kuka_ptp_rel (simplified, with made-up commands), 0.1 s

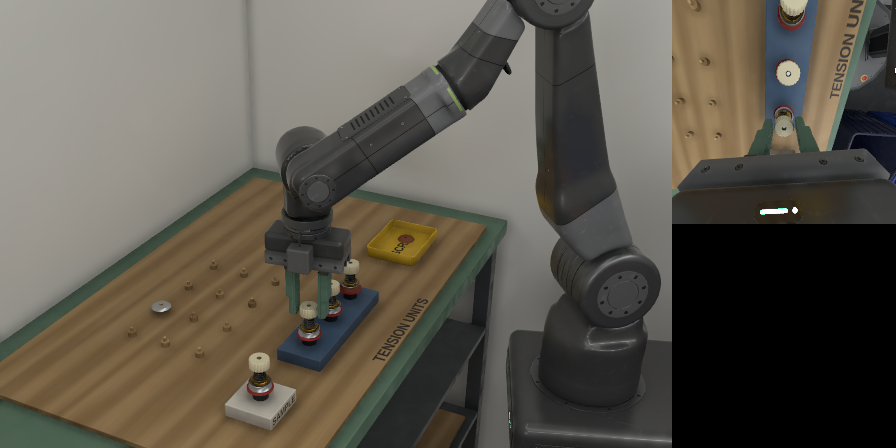R joints -18 25 98 0 57 -64, 469 63 90, 0 0 -100, -99 15 0, 32. Torso joints 412. Camera 285 1140 780, 12 -88 -46, -99 -14 0

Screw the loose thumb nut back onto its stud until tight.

PTP_REL {A1 -0.01, A2 -0.10, A3 0.08, A4 -0.06, A5 -0.19, A6 -12.82}
